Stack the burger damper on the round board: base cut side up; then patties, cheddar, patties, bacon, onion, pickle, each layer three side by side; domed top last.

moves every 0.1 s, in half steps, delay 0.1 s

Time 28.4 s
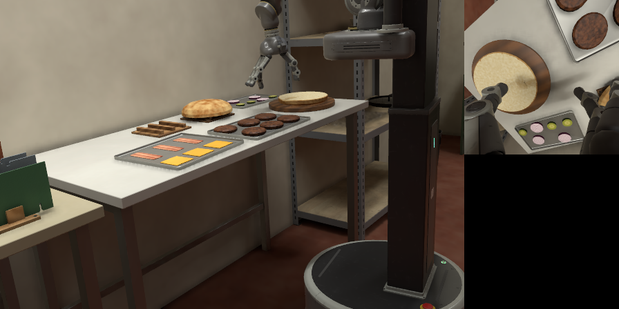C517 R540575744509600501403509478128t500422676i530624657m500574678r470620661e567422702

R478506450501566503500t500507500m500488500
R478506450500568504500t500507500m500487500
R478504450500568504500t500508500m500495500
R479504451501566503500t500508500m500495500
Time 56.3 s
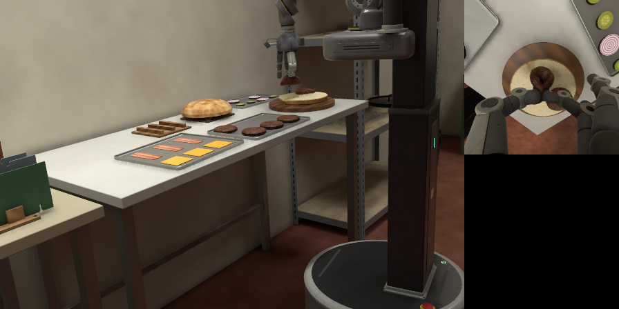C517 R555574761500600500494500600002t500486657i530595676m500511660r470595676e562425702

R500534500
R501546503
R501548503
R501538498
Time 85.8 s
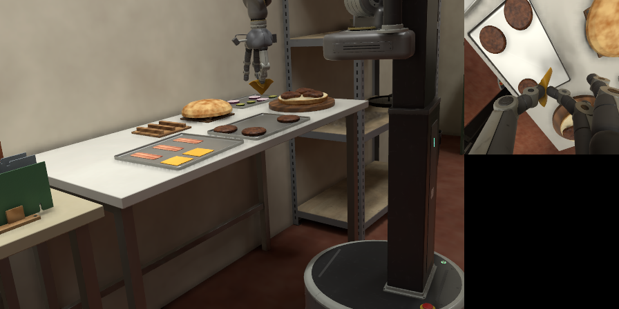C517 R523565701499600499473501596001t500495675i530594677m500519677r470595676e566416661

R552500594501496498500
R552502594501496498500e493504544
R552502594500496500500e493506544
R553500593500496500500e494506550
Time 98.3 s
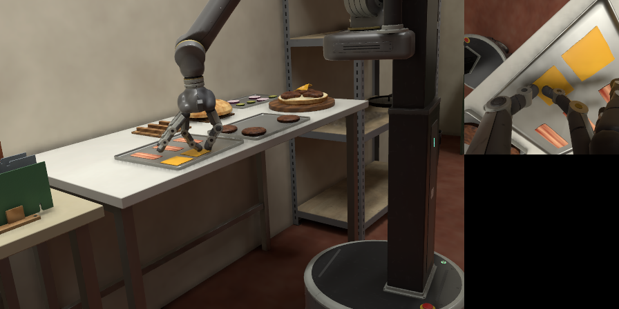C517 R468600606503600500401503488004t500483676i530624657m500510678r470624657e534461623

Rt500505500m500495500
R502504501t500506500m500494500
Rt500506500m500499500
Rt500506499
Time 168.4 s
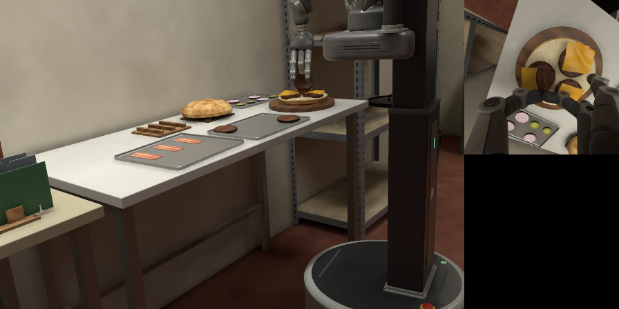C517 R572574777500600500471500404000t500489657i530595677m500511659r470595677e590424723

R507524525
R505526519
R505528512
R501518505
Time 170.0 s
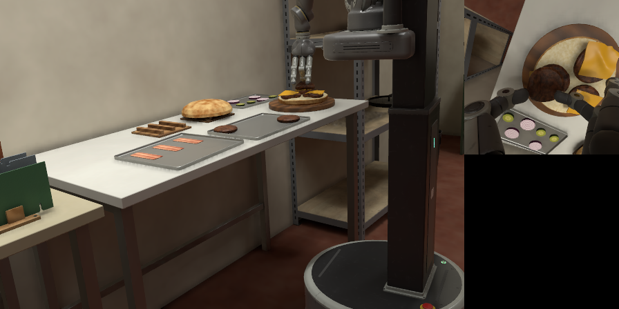C517 R573582783500600500471500404046t500463658i530621660m500533660r470621660e590430730

Rt500499500
Ri500501499
hold
Rt500501500
hold
Rt500499504m500505506
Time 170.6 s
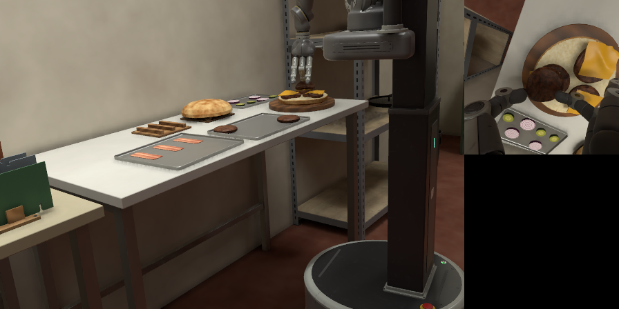C517 R573582783500600500471500404048t500462658i530623658m500534660r470625657e590430730

R502498501497500501500t500493515m500508515
R501496503495502501500t500485520
R502494504492502502500t500490513m500507509
R504494505489502503500t500496505m500505505
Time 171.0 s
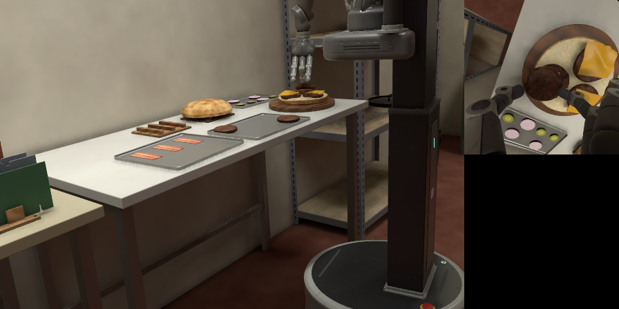C517 R573581783499600498471497404068t500452674i530623658m500543675r470625657e591431731

R504492505486504504500t500499501
R503490506484504504500t500502498e532514521
R503490506485504505500t500502498e535514523
R504492505488504505500e529512519
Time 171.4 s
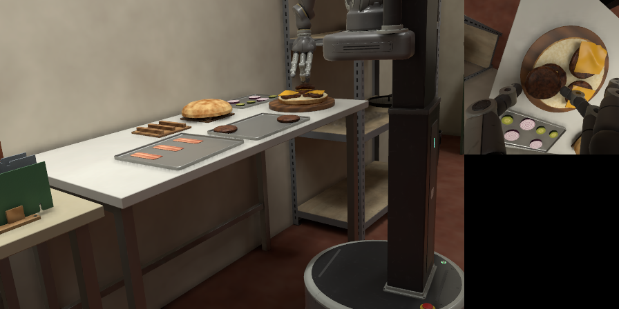C517 R574579784496599487469487406074t500450677i530623658m500547678r470625657e595433734

R502494504491502504500e523510516
R499498502492502502500
R501510503491500504500e520520521
R499522502490500506500e527530529
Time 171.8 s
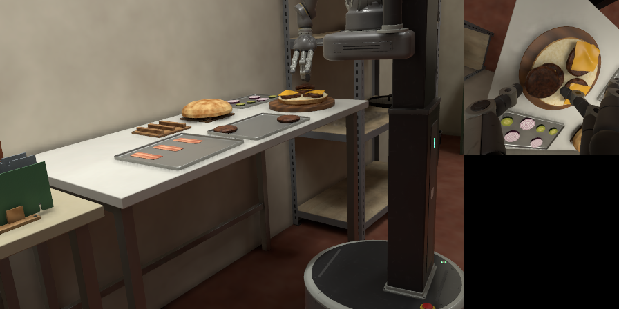C517 R574578785493598480467479408073t500451676i530623658m500547678r470625657e600435738

R501524498488500505500e523530529
R500520496491500504500e517524523
R496512491e515512511
R497504489e512502502
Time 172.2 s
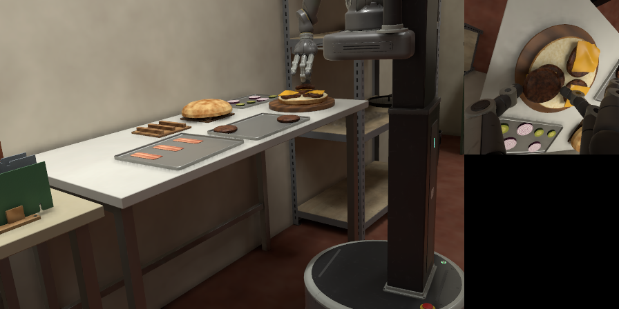C517 R574583784490596473468471410073t500450676i530623658m500547678r470625657e605441744

R496500486e512498500
R495498488498500499500e510498499
R495500488
R497500489500500500500
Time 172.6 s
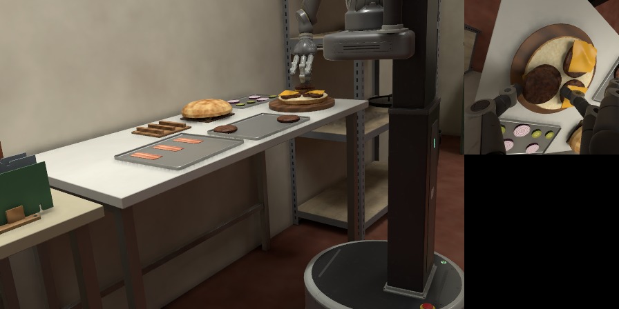C517 R573583782490596472468471410074t500450676i530623658m500547678r470625657e607441744

R495500488
R496498491
R497500494
hold
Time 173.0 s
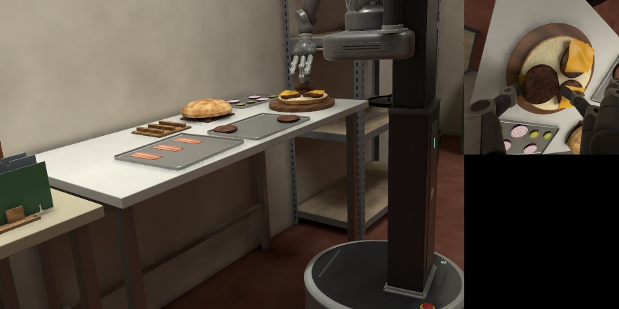C517 R573583780490596473468471410074t500450676i530623658m500547678r470625657e607440743

hold
hold
R502484504503500499500
R503468506508500498500t500496500m500504500
R501448505515500495500t500493500m500507500
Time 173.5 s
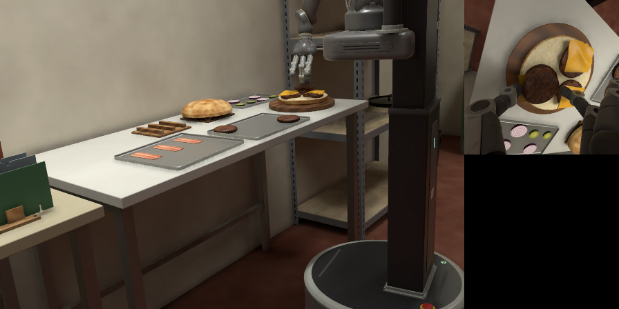C517 R573582780491596473468472410074t500450676i530623658m500547678r470625657e607439742

R498438499517500494500
R488452484512496495500
R477476468504490498500
R458494448501482498500
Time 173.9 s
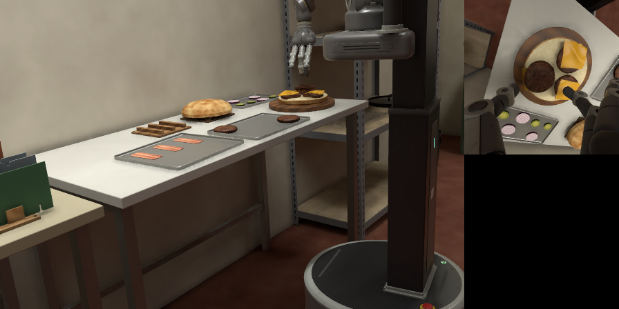C517 R572571779494599484468483407086t500444676i530623658m500554678r470625657e605429732

R441504427503474499500
R430506409504470500500
R425506402504468500500
R423506401503468499500
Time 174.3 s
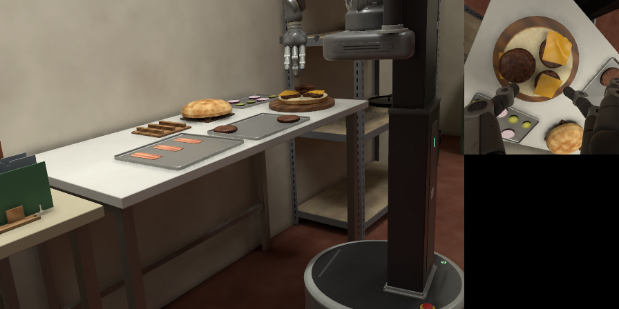C517 R560571764498599485486485402087t500443676i530623658m500554678r470625657e599425726

R423506401503468499500
R423506401504468500500
R423506401504468500500
R425506402503468502500
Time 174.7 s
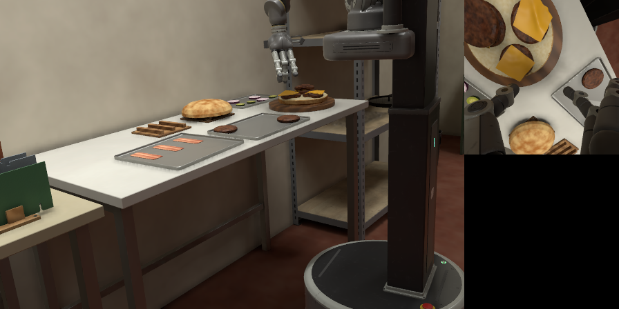C517 R543572742501599489511489401087t500443676i530623658m500554678r470625657e588422719

R425506402503468502500
R423506401503468502500
R423508401503468502500
R423508401503468502500
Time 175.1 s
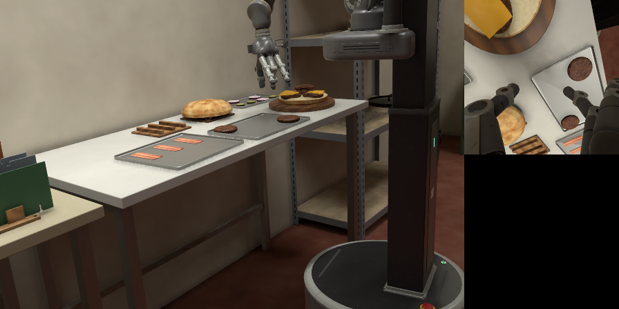C517 R526574720503600493535492406087t500443676i530623658m500554678r470625657e576422712

R425506402502468504500e441512462
R425506402502468504500e442514460
R425506402502468504500e442518460
R425506402502468504500
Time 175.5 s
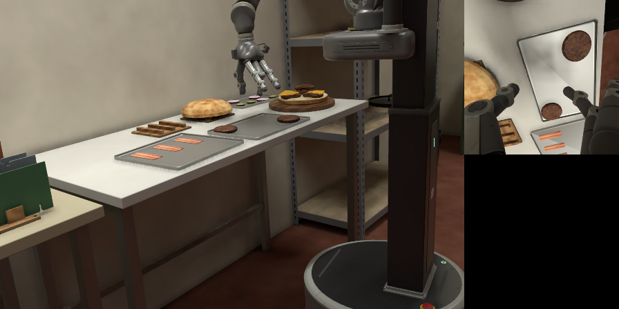C517 R509575698503600496557495418087t500443676i530623658m500554678r470625657e563425703

R425508402502468504500
R429512406502470504500
R437518418502472504500
R457526443501480503500
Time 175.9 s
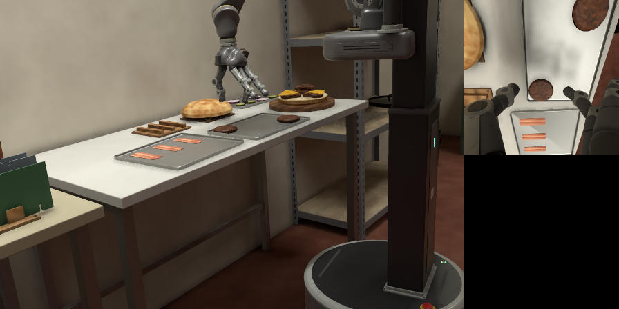C517 R492578677502600499575498434087t500443676i530623658m500554678r470625657e550431694

R475530467501490503500
R491520488499496502500
R498506499
R501500503499500502500
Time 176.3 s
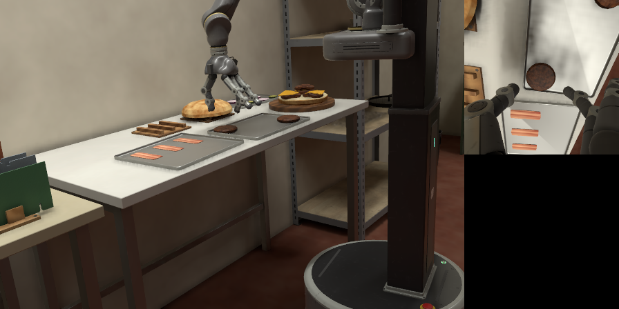C517 R485583668501600500582499442087t500443676i530623658m500554678r470625657e542436690

hold
hold
R500522500
R500544500
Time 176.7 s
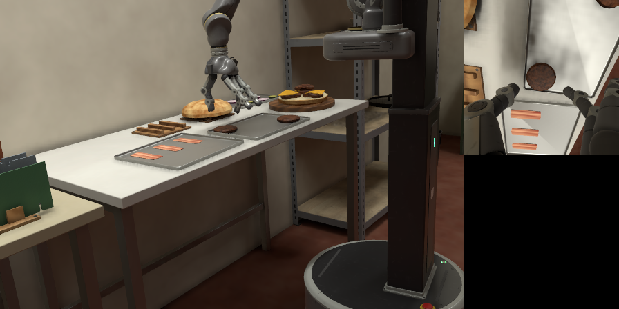C517 R485583668500600500582500442087t500443676i530623658m500554678r470625657e542436691

R500562500
R500566500
R500552500
R500532500
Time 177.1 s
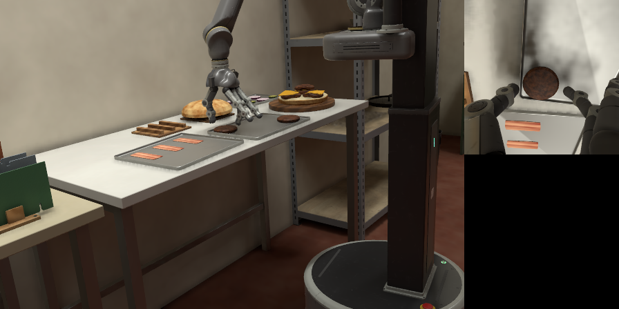C517 R485596668501600500582499442087t500443676i530623658m500554678r470625657e535444690

R502516501501500503500
hold
Rt500501500
Rm500496500
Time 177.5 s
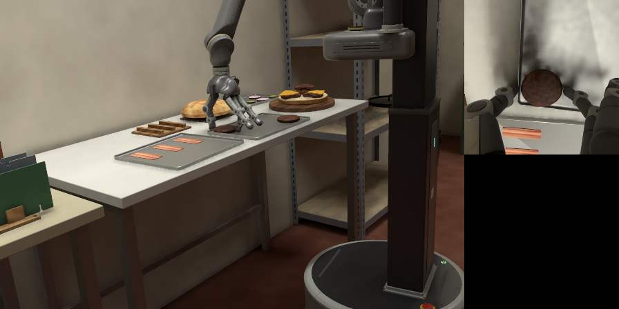C517 R485600668499600500582501442088t500442676i530623658m500554678r470625657e533446689

Rt500501500m500495500
hold
Rm500495500
Rm500495499
Rm500495498
Rm500495496
